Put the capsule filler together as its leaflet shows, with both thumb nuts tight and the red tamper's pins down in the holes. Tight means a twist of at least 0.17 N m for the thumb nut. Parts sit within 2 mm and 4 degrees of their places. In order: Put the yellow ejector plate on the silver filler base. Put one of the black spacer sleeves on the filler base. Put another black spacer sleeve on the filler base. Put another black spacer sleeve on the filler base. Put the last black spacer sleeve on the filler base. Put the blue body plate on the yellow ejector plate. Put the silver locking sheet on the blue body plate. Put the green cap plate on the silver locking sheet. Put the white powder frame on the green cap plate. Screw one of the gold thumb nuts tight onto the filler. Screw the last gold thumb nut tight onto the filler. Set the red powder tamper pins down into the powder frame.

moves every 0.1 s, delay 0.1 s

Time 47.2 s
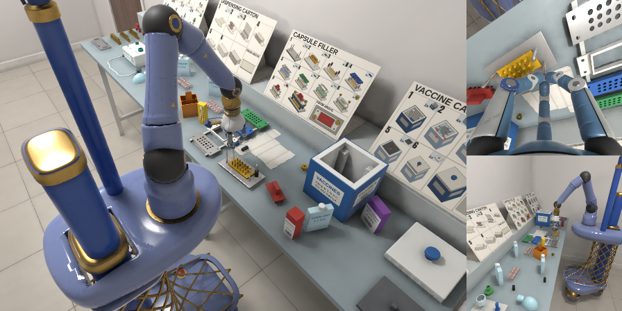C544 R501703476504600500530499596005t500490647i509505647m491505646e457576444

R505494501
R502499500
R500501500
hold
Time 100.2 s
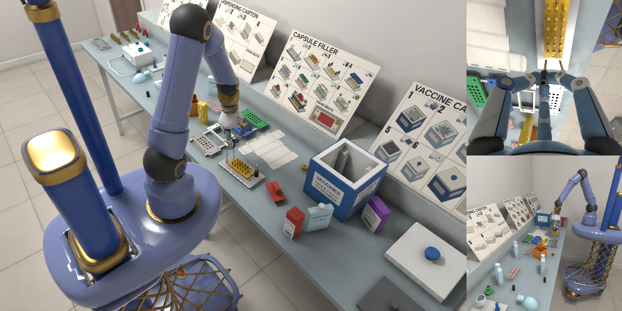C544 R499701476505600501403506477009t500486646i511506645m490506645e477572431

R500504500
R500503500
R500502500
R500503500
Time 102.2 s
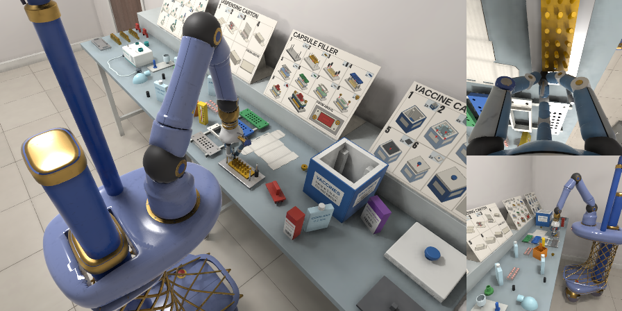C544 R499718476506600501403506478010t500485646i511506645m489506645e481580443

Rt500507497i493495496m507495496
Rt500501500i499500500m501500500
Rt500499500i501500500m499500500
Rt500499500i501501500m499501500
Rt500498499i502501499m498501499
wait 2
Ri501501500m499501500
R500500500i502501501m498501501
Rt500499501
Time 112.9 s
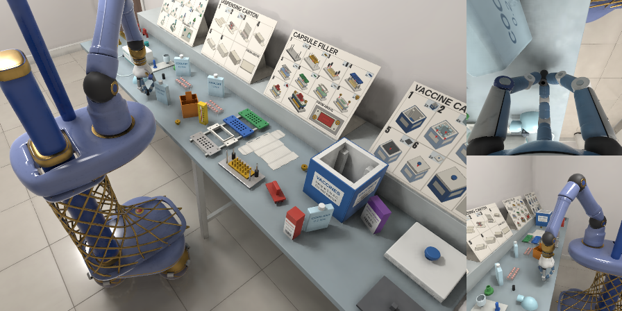C544 R389714592500600500401500487009t500486645i510506644m490506644e396584544

R502451497505506498500e488470465
R506453494509509496500e485469459
R512459491512510495500e487472456
R520467488514510494500m513491491
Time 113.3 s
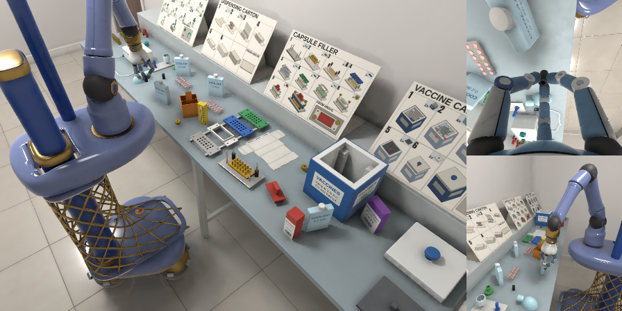C544 R393694590506599513400506500009t500486645i510506644m490506644e390571526

R525474486514510493500
R530483483513511493500
R535490481512512493500
R540495478509513494500
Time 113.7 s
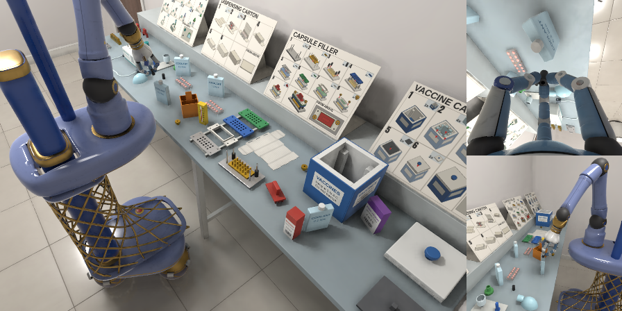C544 R406686584520593531403514518009t500485645i510506644m490506644e387565511

R543499476506515495500
R545500475503517497500
R546500473501518499500
R546500472500519500500
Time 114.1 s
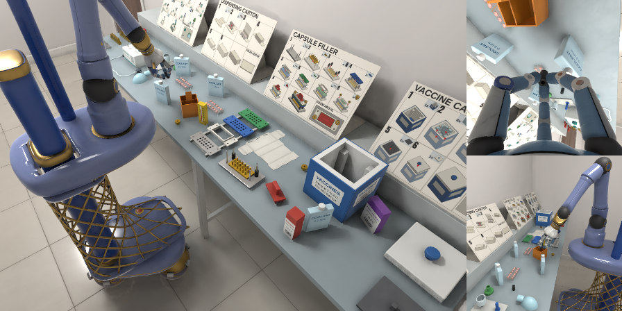C544 R426686573531590531411516542009t500485645i510506644m490506644e388564507

R543500471500519500500t500512493m512491492
R541500471501519500500
R539499470501519500500
R537499469501519500500t500512494i489491493
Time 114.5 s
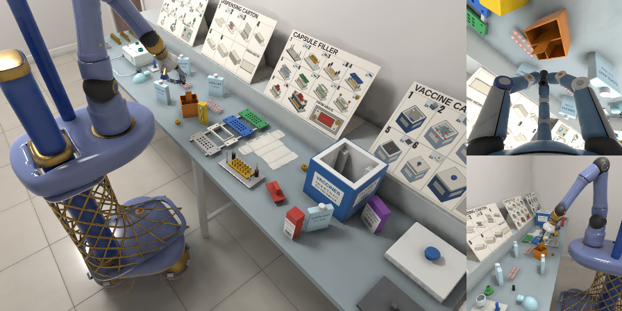C544 R444686560537590522426514566009t500485645i510506644m490506644e391564506

R535499468501518500500
R533500467501518500500
R532500466501519500500e504501504
R530499465500519500500
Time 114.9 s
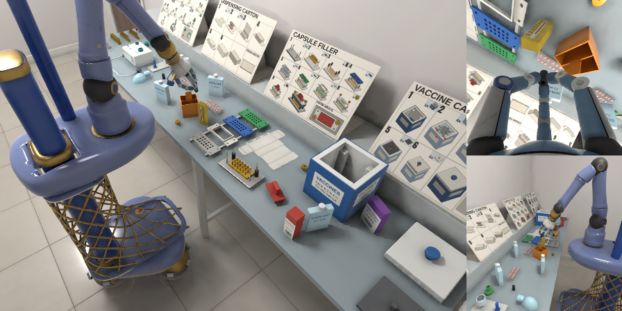C544 R459686545542590513448512584009t500485645i510506644m490505644e394564505

R529499463500518499500
R528500460501519499500
R526500459501519500500
R525500456501518500500
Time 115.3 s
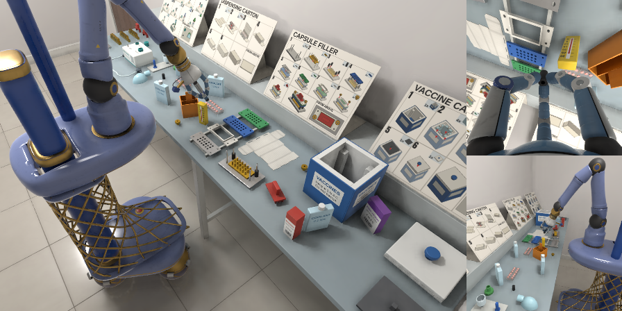C544 R471686528544590502473511596009t500485645i510506644m490505644e398564505

R525500454500518499500
R523500453500518502500
R522500453500517505500
R520500454500515509500
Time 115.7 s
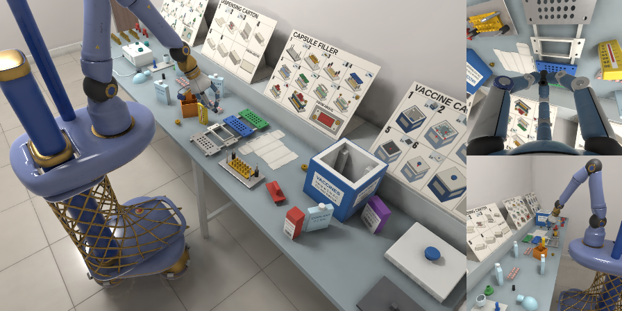C544 R481686507540591491499510600009t500485645i510506644m490505644e405565502

R517501458502512512500
R515501459503511514500
R515502459504511514500
R515504459504510514500
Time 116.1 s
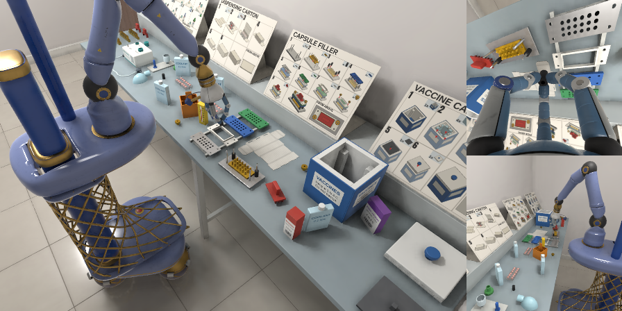C544 R488687489519598490516507599009t500485645i510506644m490505644e417568496

R514506458505509514500
R512509460504508511500
R510512466503507507500i489490493m511491493
R507516479501505503500
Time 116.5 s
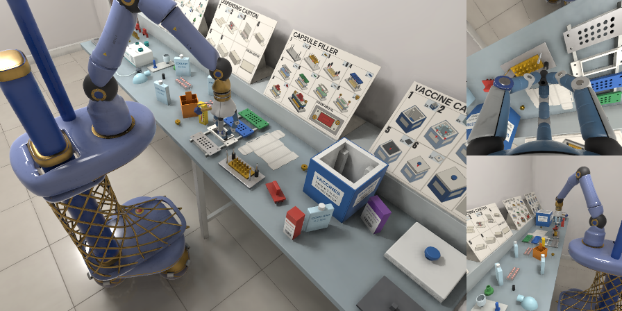C544 R493691473501600496527504596009t500485645i511505644m490505644e431575490

R503518491
R501512498
R500504500
hold
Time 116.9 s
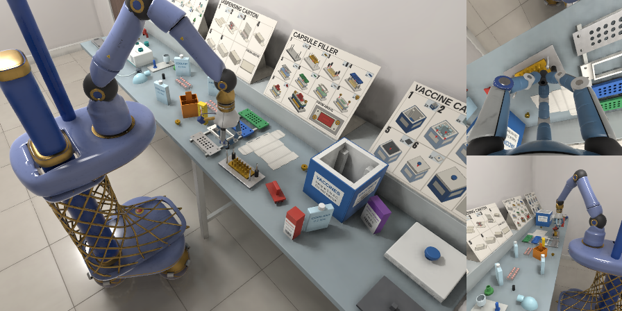C544 R494697470500600495529504596010t500485645i511505645m490505644e436578489

R500500500
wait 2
R498503503500501501500
R497507505500501502500
R499507504500501502500
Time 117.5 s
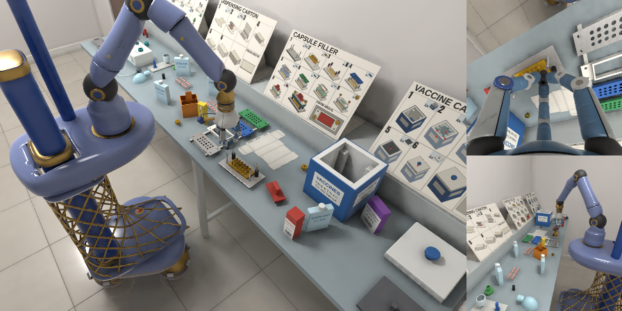C544 R493698471499600495530505595010t500485645i511505645m490505644e436578490

R500505502
R500504500t500513493
R500503500
R500503500
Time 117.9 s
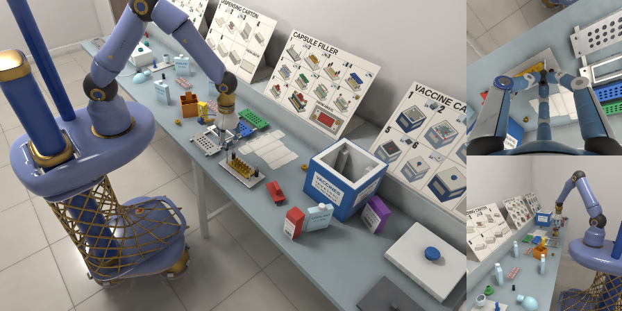C544 R493700472498600495530505595010t500485645i511505645m490505644e438579490

R500503500
R500502500
R500502500
hold
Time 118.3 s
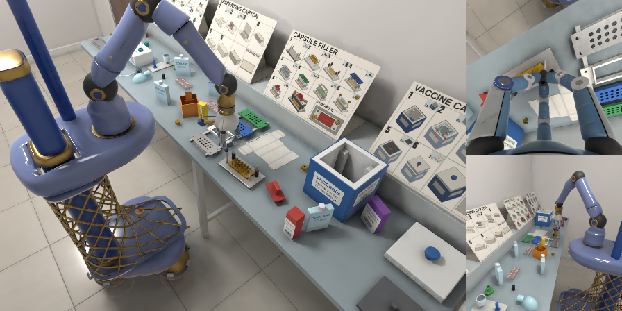C544 R493701472498600495530505595010t500485645i511505645m490505644e438580490

hold
hold
R500505500
R500511500
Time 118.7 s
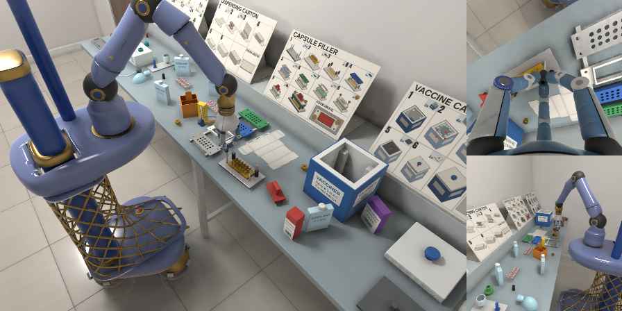C544 R493702472498600495530505595010t500485645i511505645m490505644e439580490

R500518500
R500523500
R501525500
R501523500m510490493
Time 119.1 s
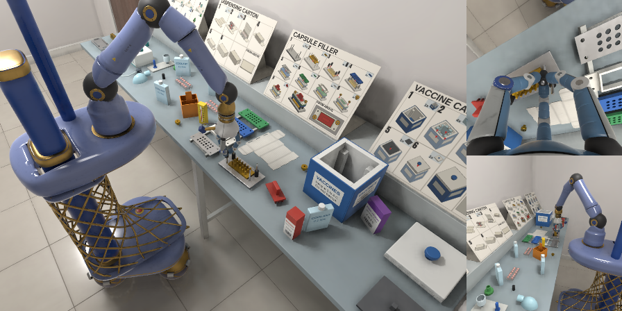C544 R493712472497600495530505595010t500485645i511505645m490505644e444585489

R500516500
R500508500
R500505500
R500504500
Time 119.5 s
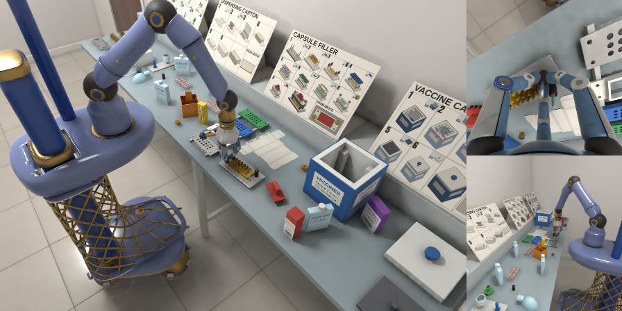C544 R493717472498600495530505595010t500485645i510505644m489505644e447588489

R500502500
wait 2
Rt500507497i495495497m505495497
Rt500501500i499500500m501500500
Rt500499500i501500500m499500500
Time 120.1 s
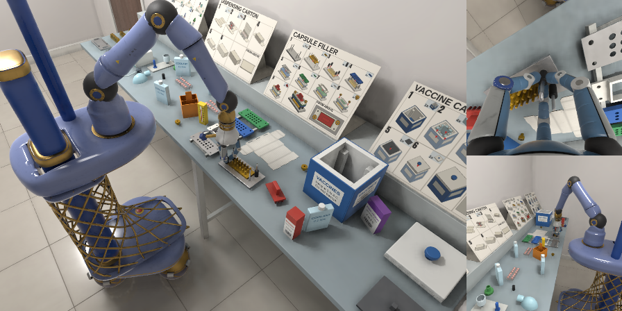C544 R493718472498600495530505595010t500485645i511505645m489505645e448588489

Ri501500500
Rm500500499
hold
hold
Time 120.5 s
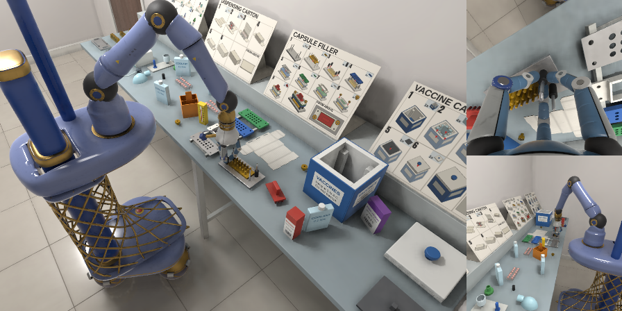C544 R493718472498600495530505595013t500483645i512506645m488506645e448588489

Ri499499499
Rt500500499i500500499m500499500
R500489500t500496499i503502499m496501500
R499474500i504502499
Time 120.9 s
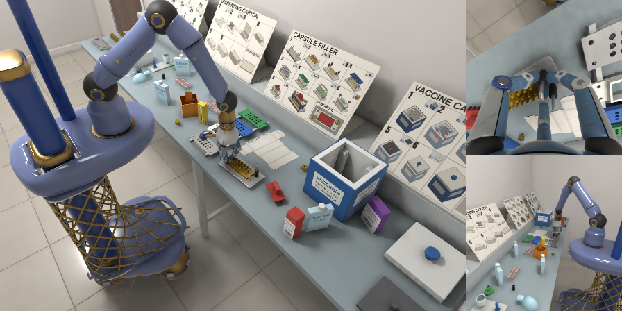C544 R493717472498600495530505595014t500483645i512506645m488506645e447587489

R498461503500499499500i503502500m497502500
R498455508500497497500t500499501i505503501m496503501
R497462523500495493500t500499502i504503502m497504502
R495475539499493488500t500498502i504503502m497503502
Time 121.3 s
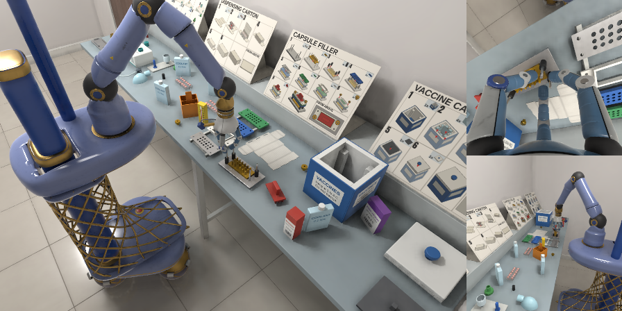C544 R492699477504600495526503596024t500479645i517509645m483509645e434576491

R495487546500493485500m498502501
R494493544501493484500
R494495543503492483500m499501500
R494496544504491483500
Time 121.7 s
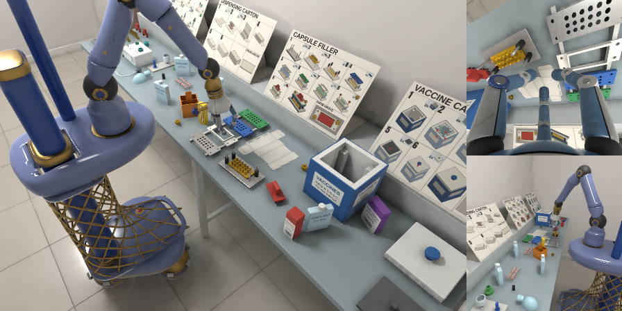C544 R491694494525597497517499599029t500477647i519511646m481511646e421570496

R493497547504490485500
R492498551504489488500
R491498553504488493500
R490498553503487498500
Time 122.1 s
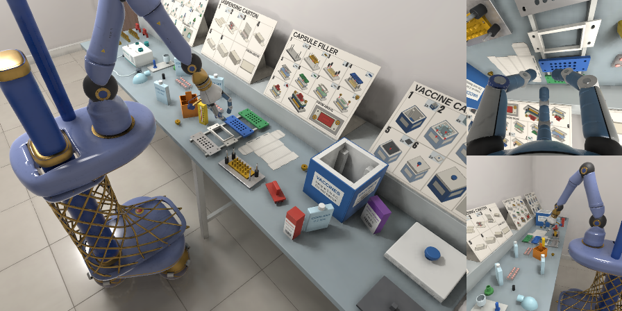C544 R488693515544589508500491600029t500477647i519511646m480511646e416568501

R489499553501486500500
R487499554501486500500
R485499553501486500500
R484499552501485500500
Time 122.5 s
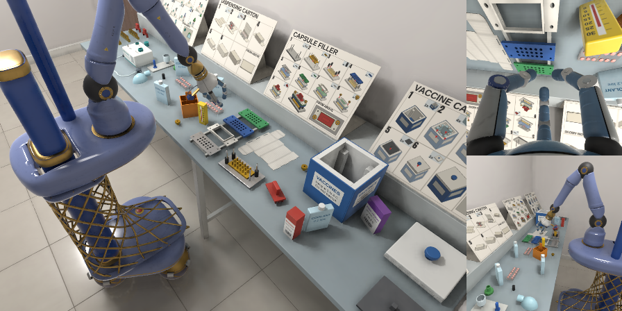C544 R483693538542589518480489597029t500477647i519511646m480511646e414569508

R482500552501484499500
R480500550500484499500
R477499550500484499500
R475499548501485499500
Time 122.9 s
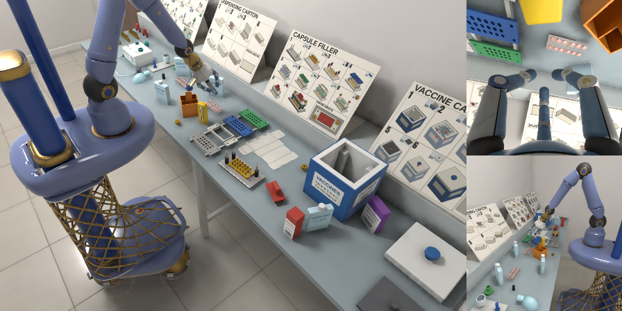C544 R474693561538588528457490590029t500477647i519511646m480511646e412571515

R473500547501485499500
R472500546500484499500
R470499545500484499500
R468499544500485499500
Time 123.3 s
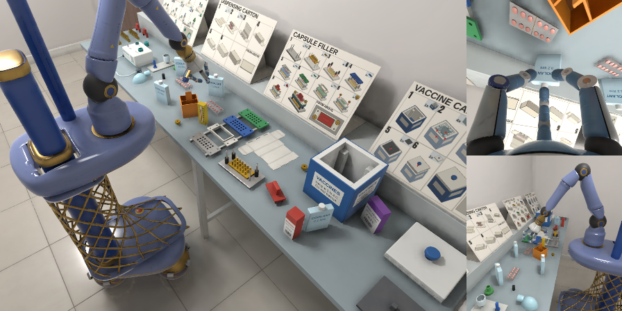C544 R462693582532588536437491578029t500477647i519511646m480511646e409572522

R466499542501485499500
R464500540501486499500
R463500539501486499500
R462501539501486499500
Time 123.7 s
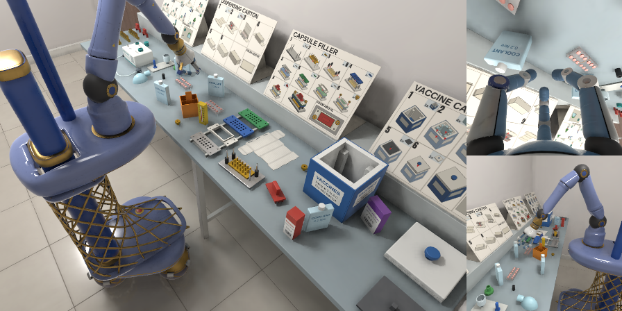C544 R446693600524587542422492562029t500477647i519511646m480511646e405575528

R462502538498487501500e488509518
R461503537495488502500e487511521
R461503535492489503500
R464504532487491504500
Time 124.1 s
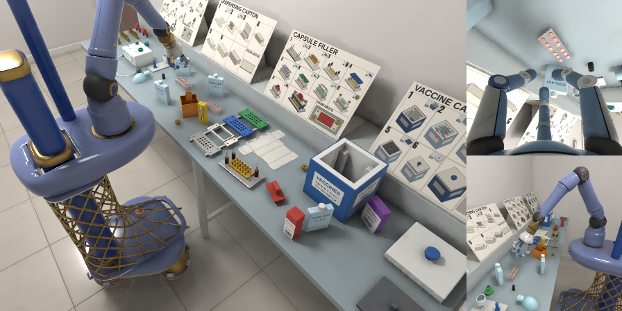C544 R429694617515590541412493546029t500477647i519511646m480511646e400580537

R468506529484492505500
R470507527484492505500
R470510526484493504500
R469514527484493503500
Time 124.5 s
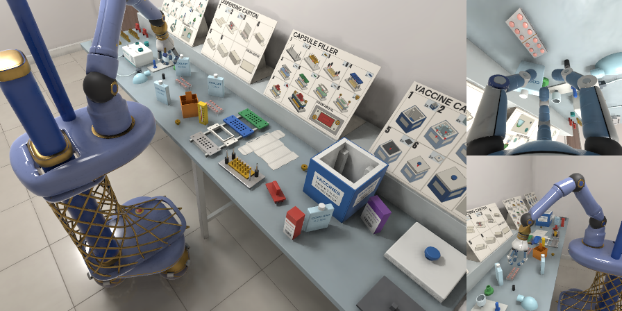C544 R414697629504598520407497536029t500477647i519511646m480511646e397592551

R471520524486494503500
R478526519489495502500
R487526511494496501500
R494523506
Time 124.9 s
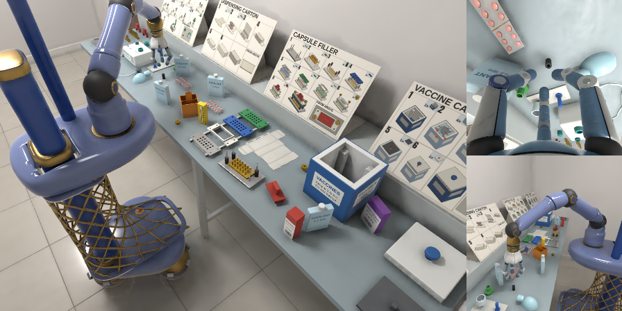C544 R403707637500600500404500528029t500477647i519511646m480511646e395611563

R499515502501499500500
hold
R500501500
R500500500500500500500
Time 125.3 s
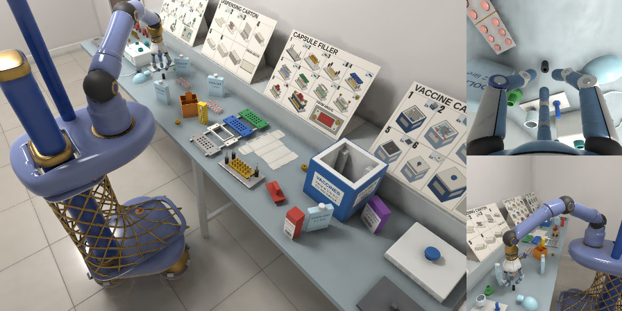C544 R402713638500600500404500526029t500477647i519511646m480511646e395614564

hold
hold
R500506497
R500513495
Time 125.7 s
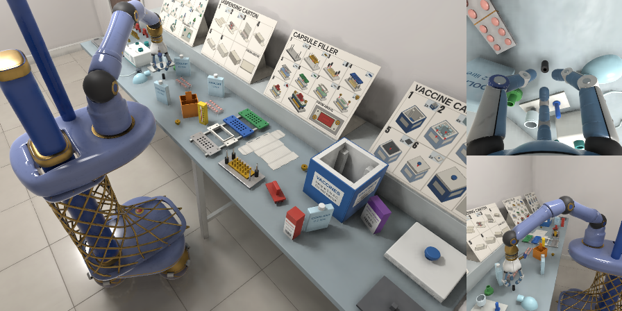C544 R402713638500600500404500526029t500477647i519511646m480511646e395614565

R500517497
R500518499
R500513500
R500507500
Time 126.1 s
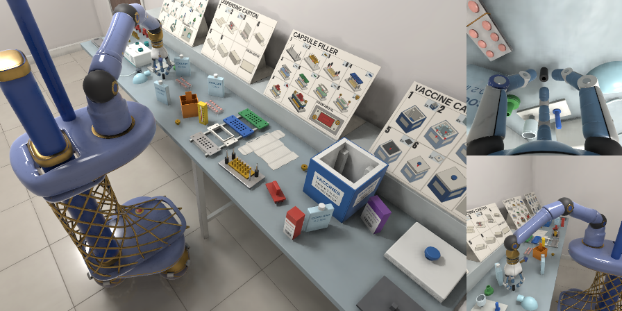C544 R402721637500600500404500526029t500477647i519511646m480511646e395617566

R500503500
R500501500
hold
hold
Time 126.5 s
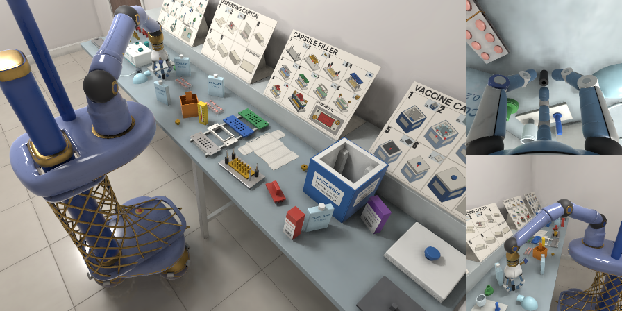C544 R402722637500600500404500526029t500477647i519511646m480511646e395618566

Rt500503500i498499500m502499500
Rt500508500i494496500m507496500
Rt500511500i490495500m510494500
Rt500504498i496498498m505497498
Rt500501500i499500500m501499500
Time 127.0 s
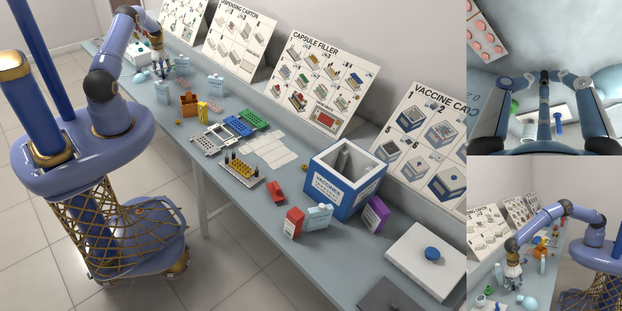C544 R402722637500600500404500526013t500486647i513508646m487507647e395618566

Rt500503499i497498499m504498498
Rt500510497i489494495m511494495
Rt500514493i482490490m518490490
Rt500514493i482489489m518490489
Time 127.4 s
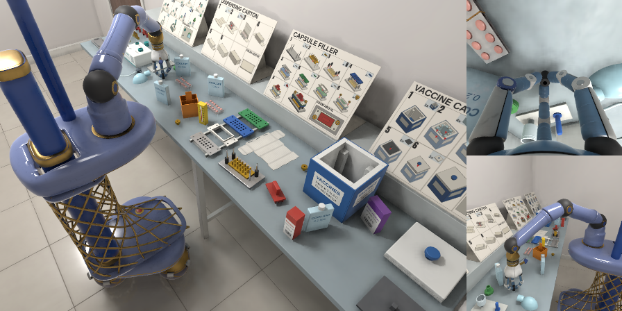C544 R402722637500600500404500526010t500488646i512507646m489506646e395618566

hold
Ri482489488
hold
hold
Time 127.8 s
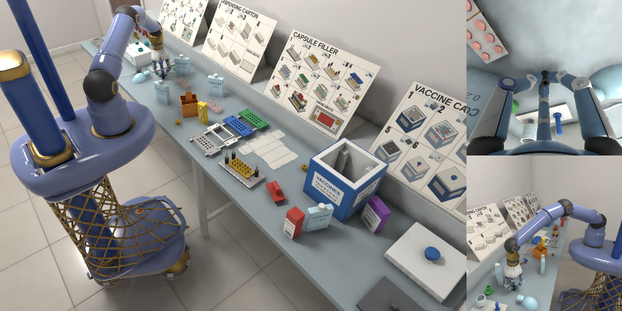C544 R402722637500600500404500526009t500488646i512507646m489505645e395618566

R501484499501501500500
R502468497503503500500
R506459491508506500500
R511458486512509499500e497446470
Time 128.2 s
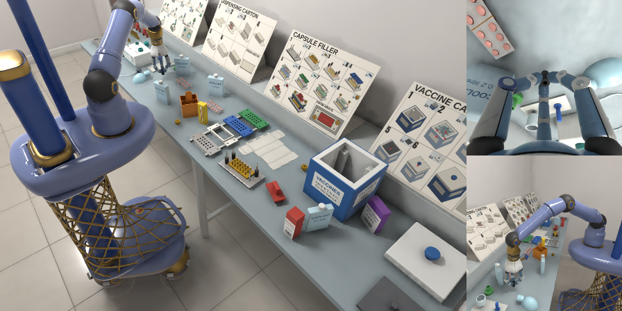C544 R403710636500600506405499531009t500488646i512507646m489505645e395606561

R515464481515509499500
R517472478516508499500t500513493m518493490
R520478476516509498500
R522482474515510498500
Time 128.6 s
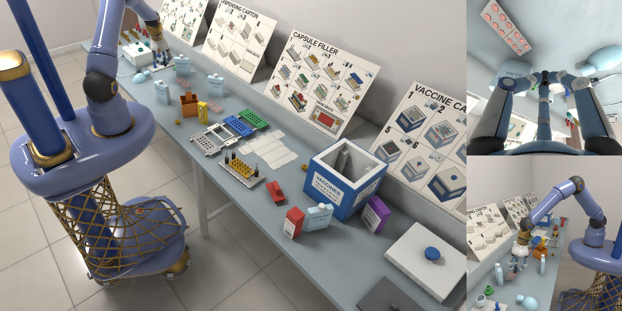C544 R412696626506594533411491544009t500488646i512507646m489506645e395586545

R524485470514510499500
R528487466513512499500
R532489462509514500500
R534491460504515502500
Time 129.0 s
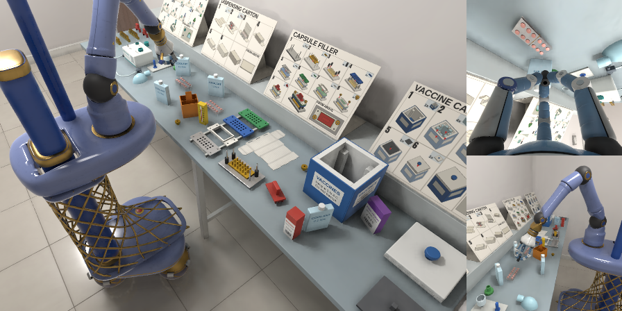C544 R424691613514588546419483556009t500488646i512507646m489506645e398575531

R535493459501517503500
R535495459500517503500
R535498459500518504500
R535499458500519504500
